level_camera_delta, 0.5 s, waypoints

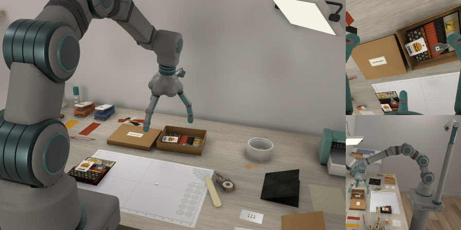R -30 550 1138, -7 99 11, 43 13 -89, 183, tips 0 -101 179, 88 50 179, -88 51 179. Camera 1408, 0 43 90, 100 -1 0

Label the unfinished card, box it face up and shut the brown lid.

R417496517534457532499t500500500i500500500m500500500
